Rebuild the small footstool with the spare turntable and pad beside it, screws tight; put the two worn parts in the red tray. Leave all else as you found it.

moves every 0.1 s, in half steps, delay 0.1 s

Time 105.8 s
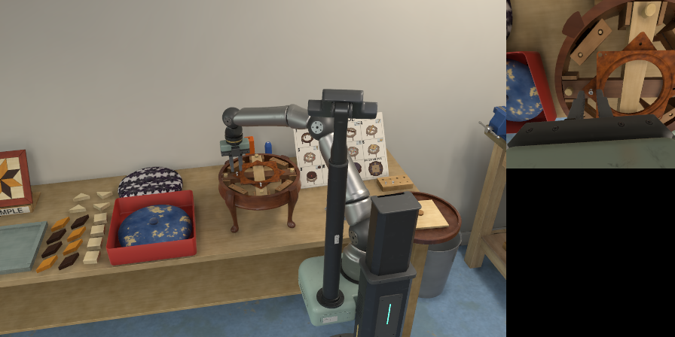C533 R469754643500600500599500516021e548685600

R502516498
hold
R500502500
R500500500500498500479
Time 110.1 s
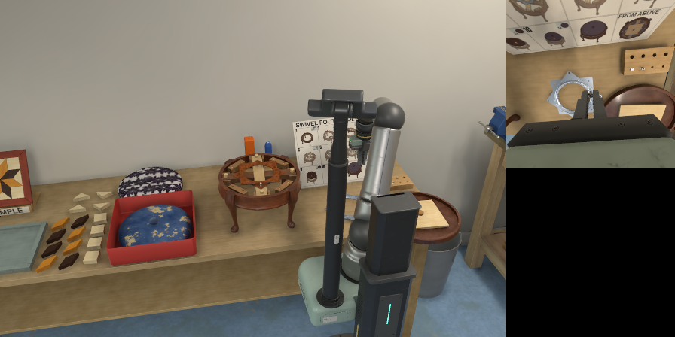C533 R603770672499600500599501515008e601674589

R600536522
R602538520e554536528
R600540520e556540528
R596544521
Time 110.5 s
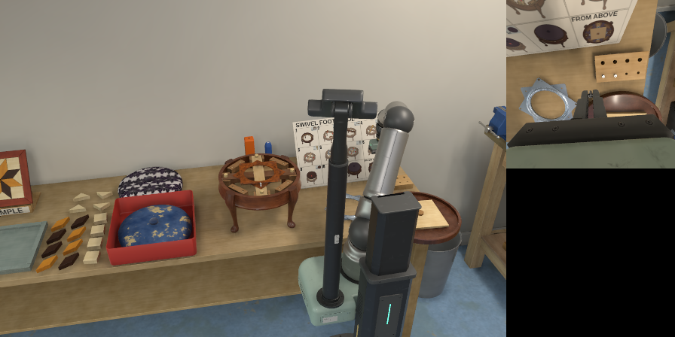C533 R625777676499600500599501515008e611681596

R586552519
R577558516
R549554512
R520544504
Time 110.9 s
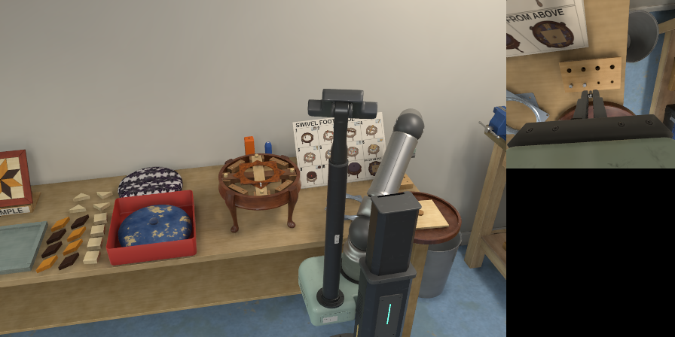C533 R644789681499600500599501515008e622691602

R506526500
R500508500
hold
hold
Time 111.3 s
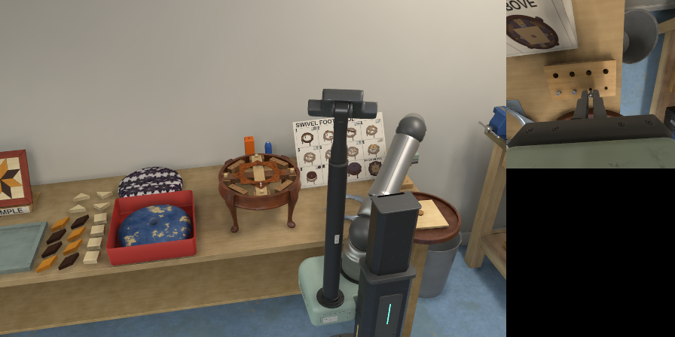C533 R647795681500600500599500515008e624694604

R500508500
R500516500
R500520502
R500516500
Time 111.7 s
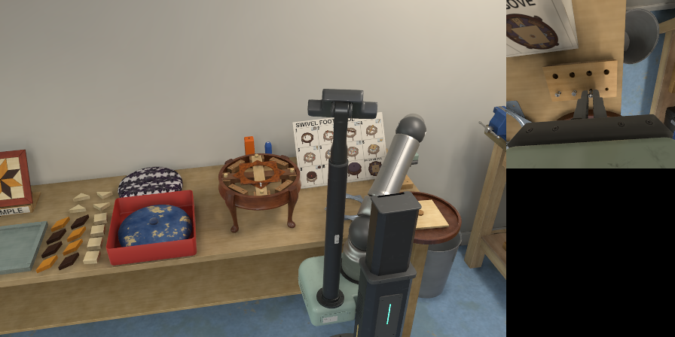C533 R647797681500600500599500515008e624695605

R500510500
hold
hold
hold
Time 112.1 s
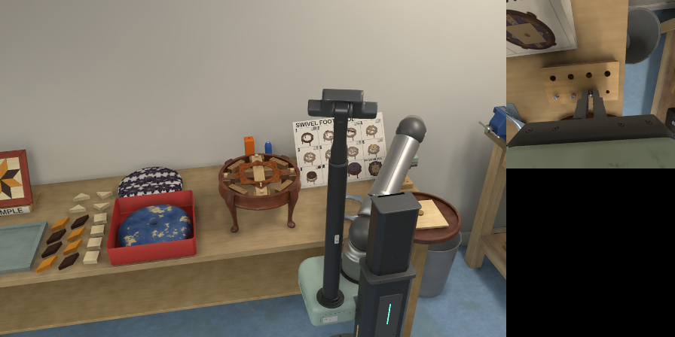C533 R647799681500600500599500515008e625696606

R500500500500500500513
hold
hold
hold
R498488500
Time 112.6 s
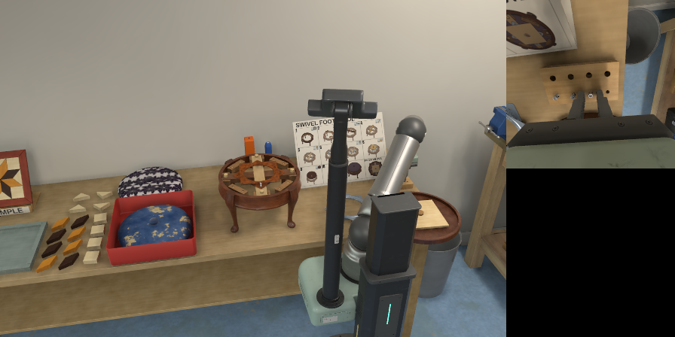C533 R647799681500600500599500515021e625696606

R496468498
R479448492
R450438482
R426440472
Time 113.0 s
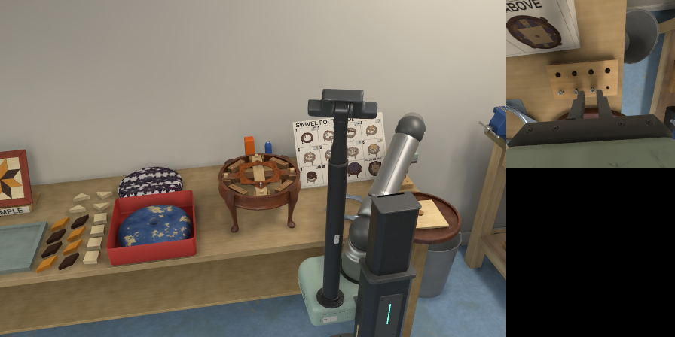C533 R645793681500600500599500515021e623692603

R413448465
R407456461e453450458
R403460461e453456458
R401464462e451460460
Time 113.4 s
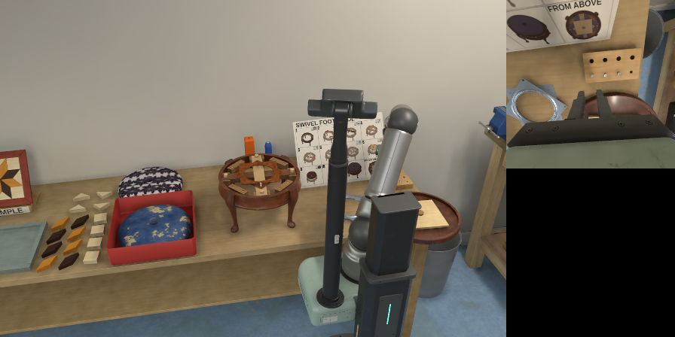C533 R627781673500600501599500515021e612680594

R399464462
R403464461
R401466462498498500500
R401468462
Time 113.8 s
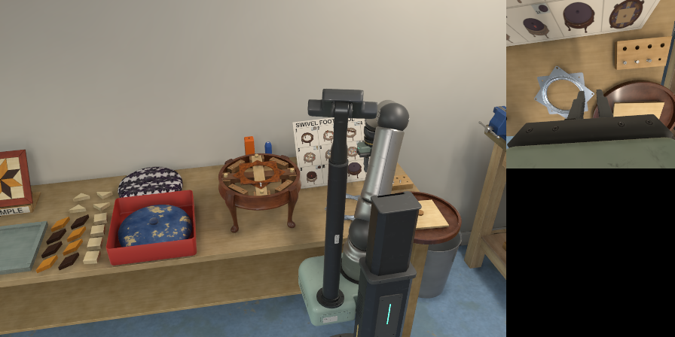C533 R605773665500600501599500515021e601672585

R401466462
R401466462
R401466462
R401466462
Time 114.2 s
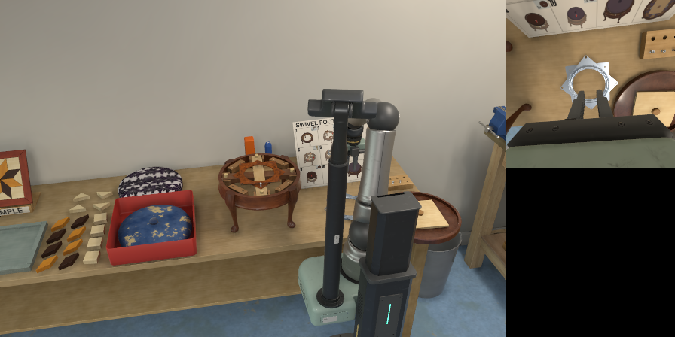C533 R583765656500600500599500515021e590667576

R401466460
R401468462
R401468462
R401468462
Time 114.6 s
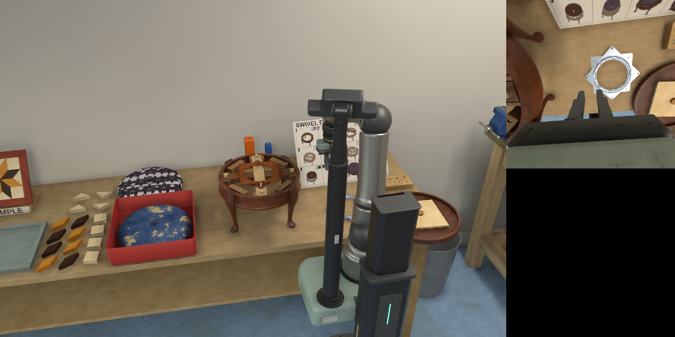C533 R561758648500600500599500515021e583664567

R401468462
R401470462
R399474462500498500500
R397478462
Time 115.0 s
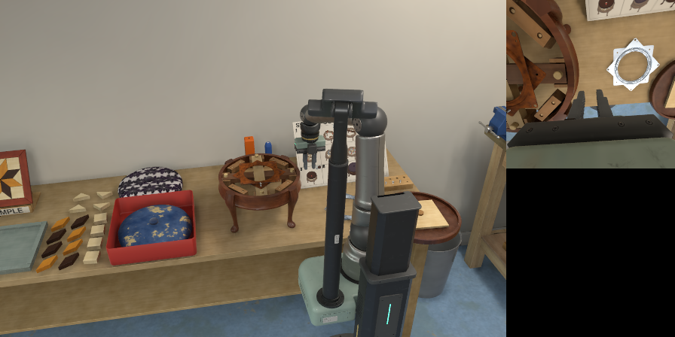C533 R539751639500600500599500515021e578663563

R397484462
R397488462e490506531
R397492464e489510541
R399500466
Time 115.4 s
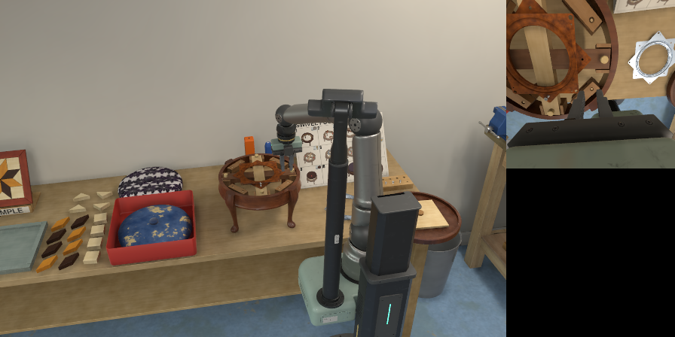C533 R516747630501600500599499516021e576664567

R401512464
R422524472
R453534484
R479530492
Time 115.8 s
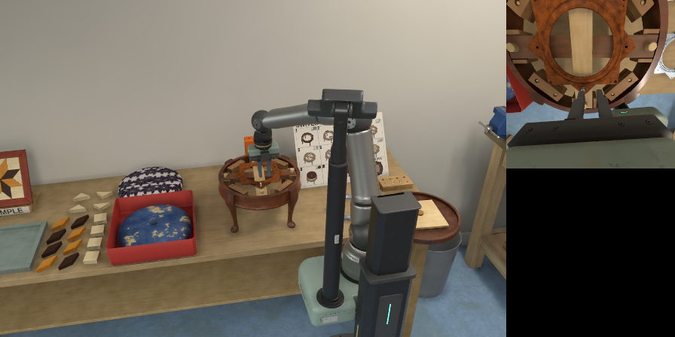C533 R496749623501600500599499516021e570668577

hold
hold
hold
hold
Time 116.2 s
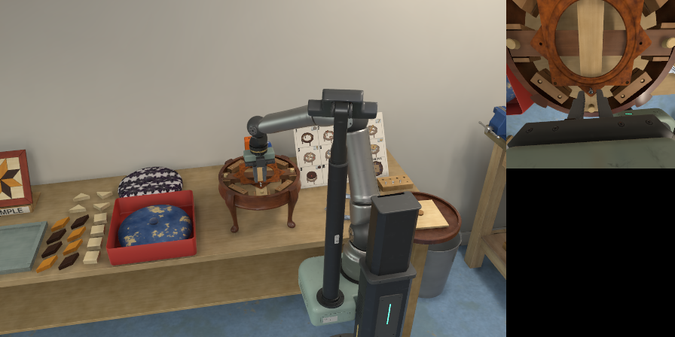C533 R493753622500600500599500516021e569669580

R500508500
R500516502
R500518502
R500514500
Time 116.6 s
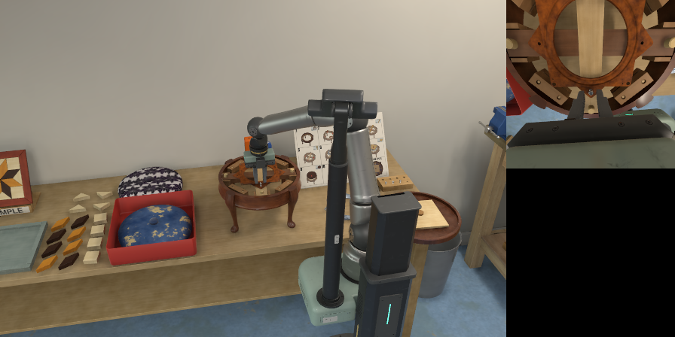C533 R493755622500600500599500516021e568669580

R500508498
hold
hold
R500500500500500500479
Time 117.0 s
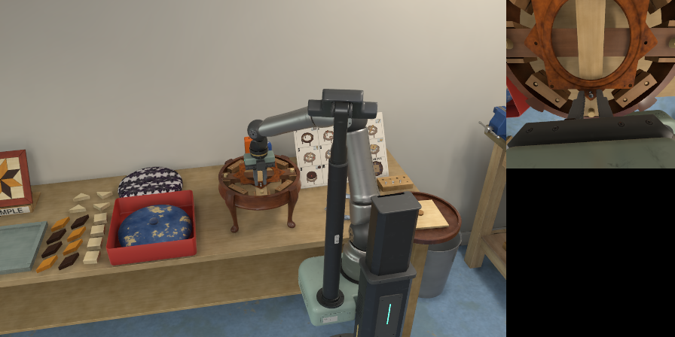C533 R493757622500600500599500516021e568669581

hold
hold
R500500500
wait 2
R500498500
R500496500
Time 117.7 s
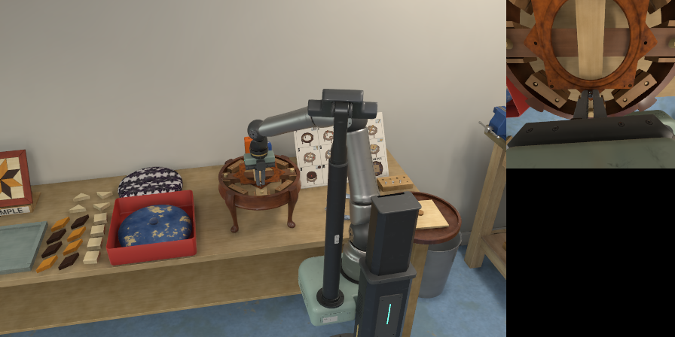C533 R493757622500600500599500516008e568669581

R500496500
R500496500
R500494500
R500490500
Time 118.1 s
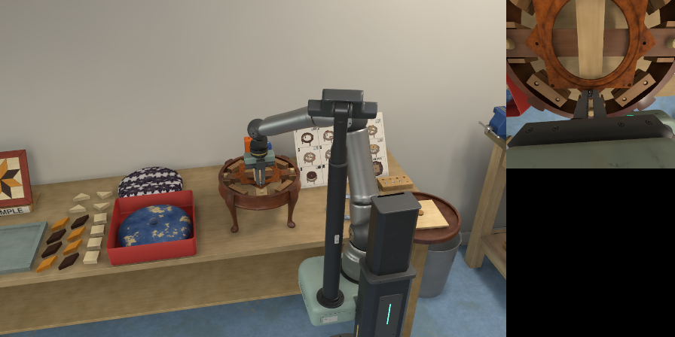C533 R493756622500600500599500516008e568669581

R502476502
R508462503
R535456511
R564460523
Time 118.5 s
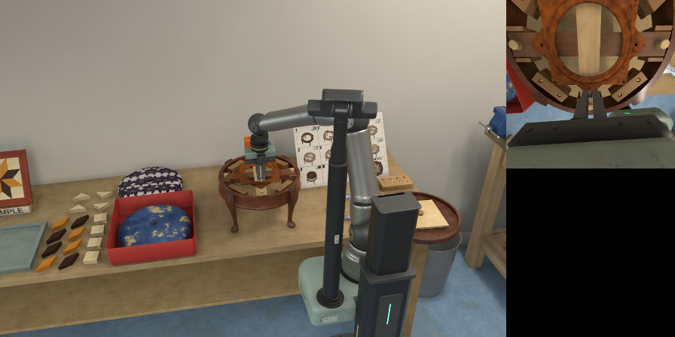C533 R495750623500600500599500516008e569668578

R589474531
R599490534
R603500536
R605506538
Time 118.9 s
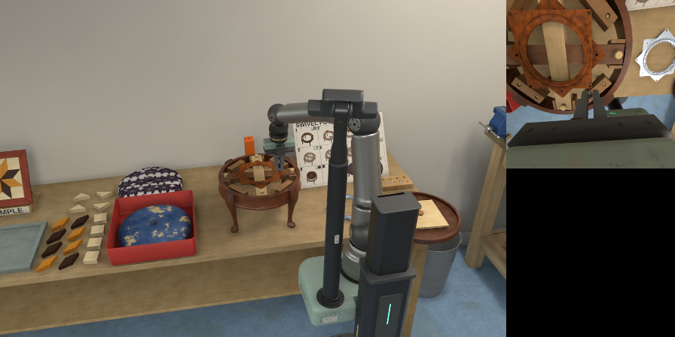C533 R515745630500600500599500516008e575665568

R603512538
R601518536500500500500
R601524536
R601526538
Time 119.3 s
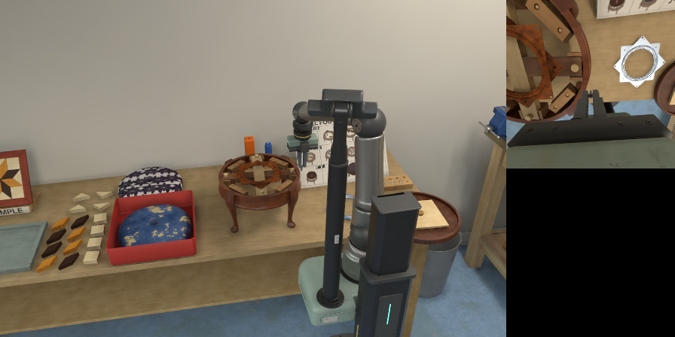C533 R537748638500600500599500516008e578663562

R599528538
R599530538
R599530536
R599530536
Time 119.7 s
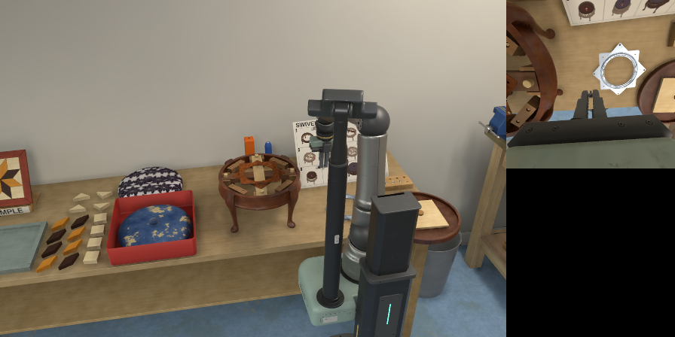C533 R559755646500600500599500516008e581664564

R599530538e535508533
R599532538e541510537
R601532538500502500500
R599530536
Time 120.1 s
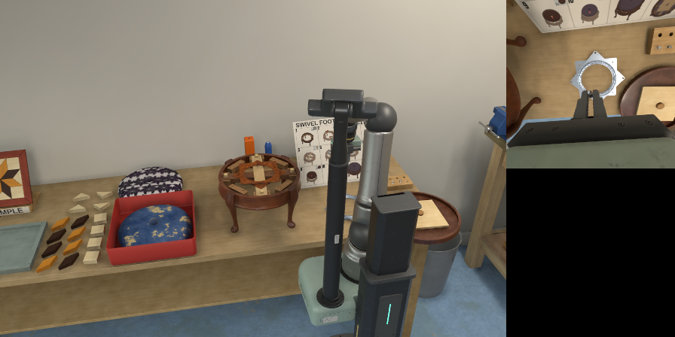C533 R581761655500600499599501516008e588665572

R599532538
R597532539
R599532536
R599530536
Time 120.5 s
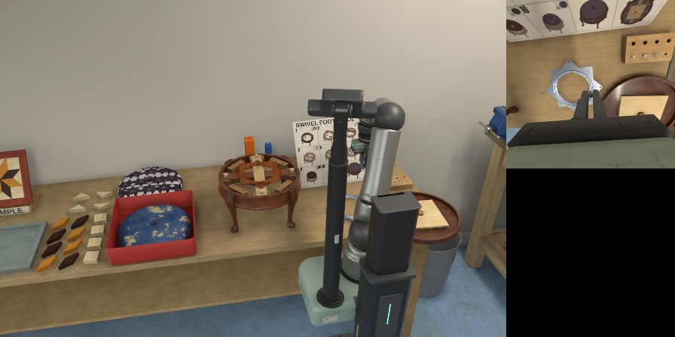C533 R603768663499600499599501516008e597670581

R599530536
R599532536
R597534539502502498500e555540538
R597534539
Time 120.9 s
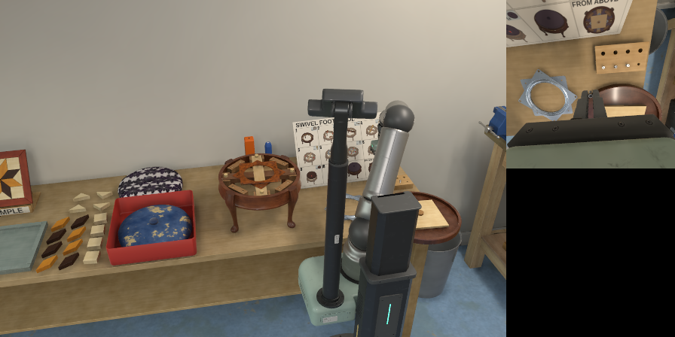C533 R625775671500600499599501515008e608677590

R597536537
R595540535
R587550533
R574558528
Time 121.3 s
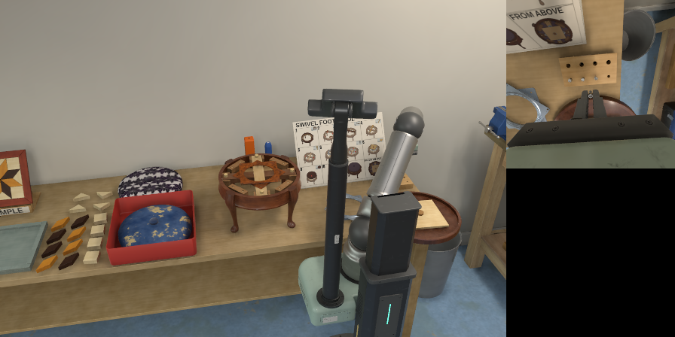C533 R646784679500600500599500515008e620688599

R548556518
R521544508
R504524504
hold
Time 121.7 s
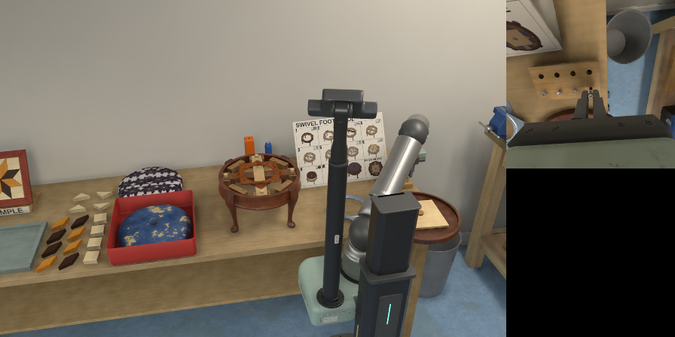C533 R655794682500600500599500515008e627697605

hold
hold
R500508500
R500516500
R500520500
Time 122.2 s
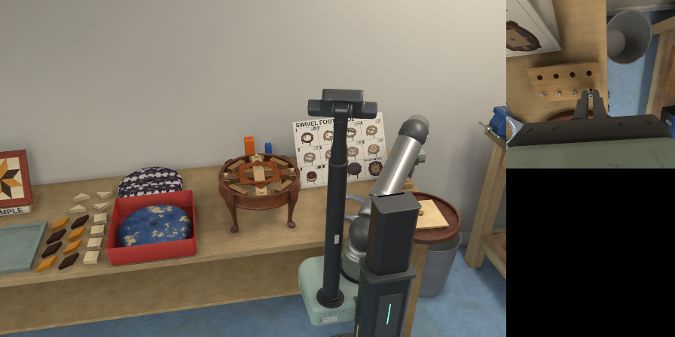C533 R655795683500600500599500515008e627698606

R500518500
R500510500
hold
hold
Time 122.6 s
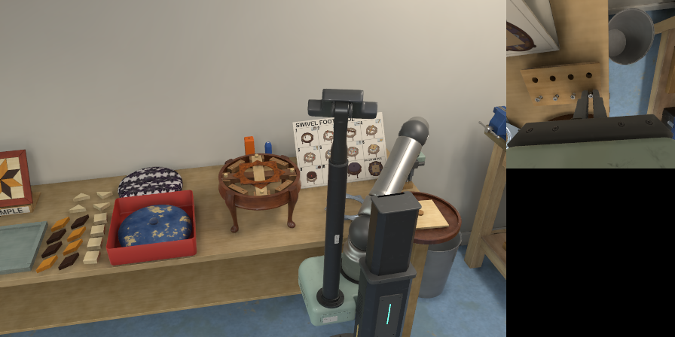C533 R655799683500600500599500515008e628699607

R500500500500500500513
hold
hold
hold
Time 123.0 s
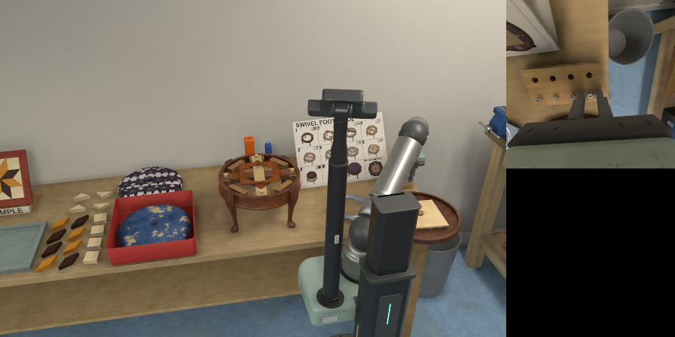C533 R655799683500600500599500515021e628699607

R498490500
R496470498
R477460494500500500540
R447464486500500500540
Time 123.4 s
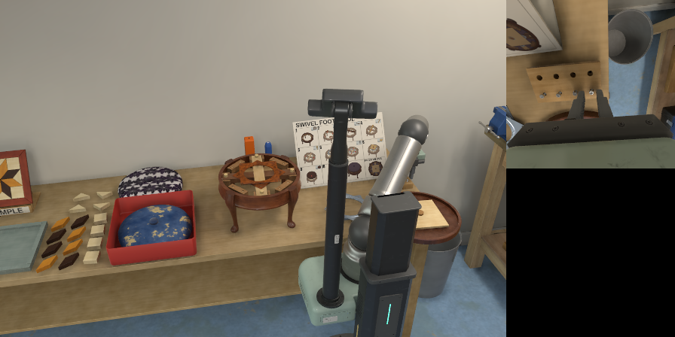C533 R654795682500600500599500515021e627698606

R418474480500500500540
R406482475500500500531
R414490477e466466481
R434494483
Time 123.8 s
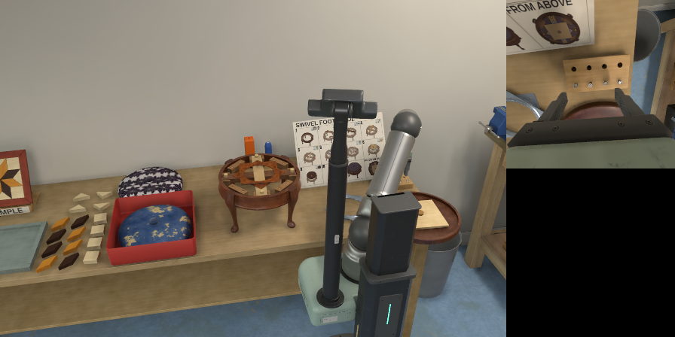C533 R637790678501600500599499515087e619688601

R461498491
R482500497
hold
hold
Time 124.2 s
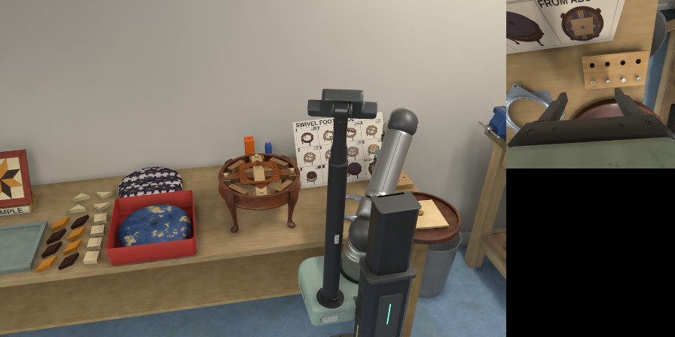C533 R629789676501600500599499515087e615685599

hold
B500504500
B500516500
B501531500
B501545500
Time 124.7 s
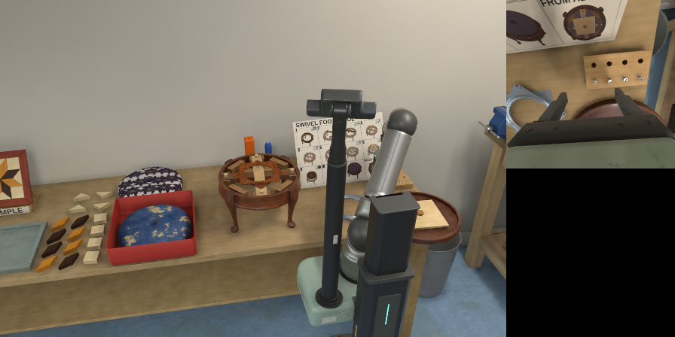C533 R627790675500600500599500515087e612685599

B501552500
R500498498 B501553500
B501548499
B501538499
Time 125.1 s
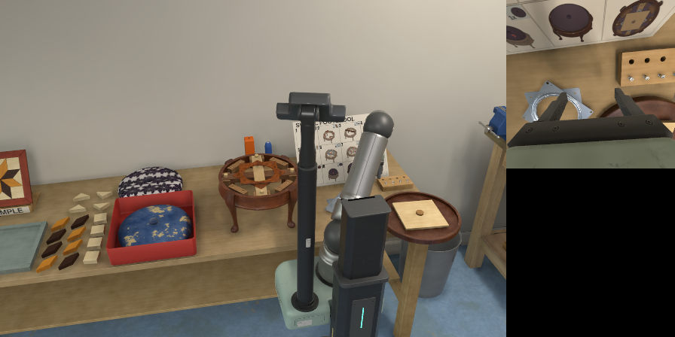C533 R606789672500600500599500515087e591685595

B501524500
hold
hold
hold
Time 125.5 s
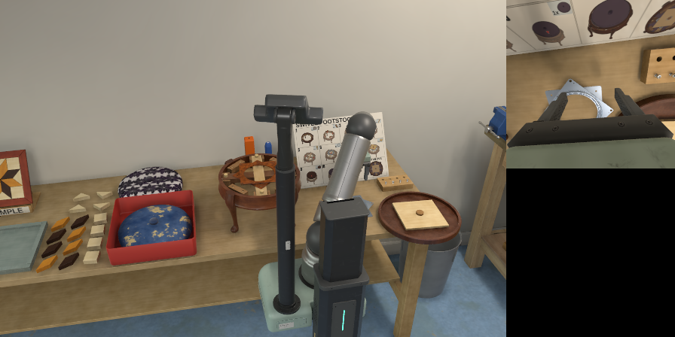C533 R594789671501600500599499515087e580685594

hold
hold
R484488495
R465472491
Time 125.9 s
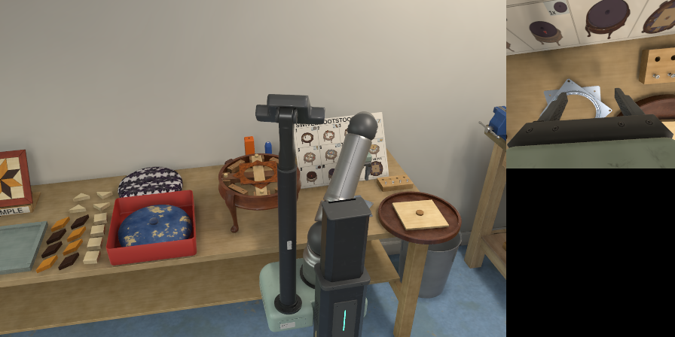C533 R595789671500600500599500515087e580685594

R445454486
R433444483
R422438482
R420436480
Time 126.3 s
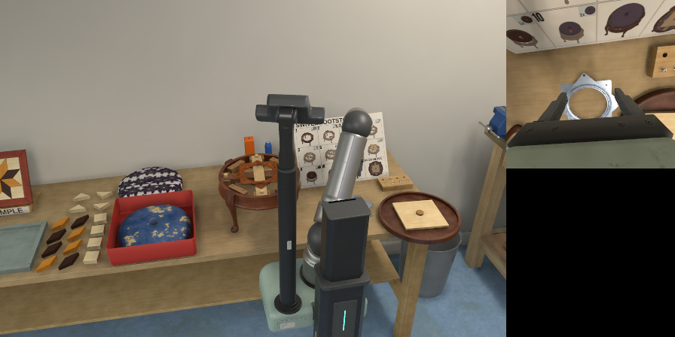C533 R584780668500600500599499515087e573679589

R418436480
R420438478
R420438480
R418440480
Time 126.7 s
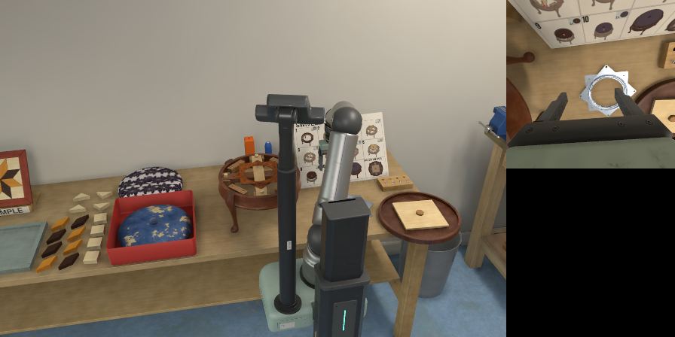C533 R566766663501600500599499514087e563672580

R416442478500498500500
R414446479
R410452477
R408462477498500502500
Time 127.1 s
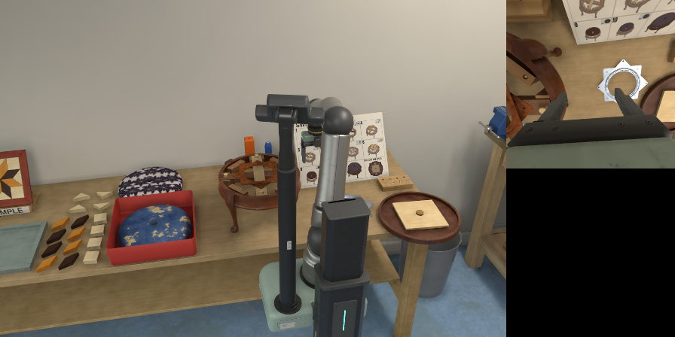C533 R548753659501600501599499515087e555667573

R404472475
R402480475
R400488474
R400492474500498500500
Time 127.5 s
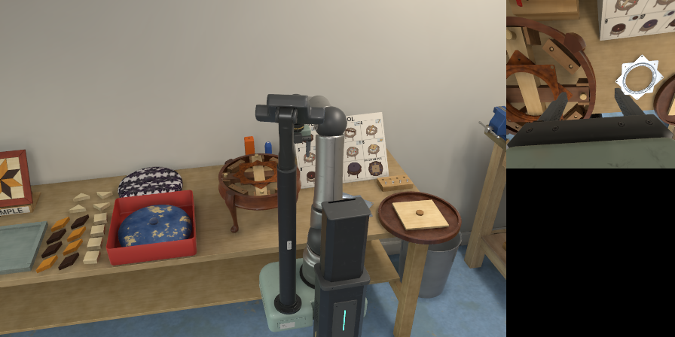C533 R527747653500600500599500515087e549666569

R400498474e487502507
R400504474
R406516477
R416526478
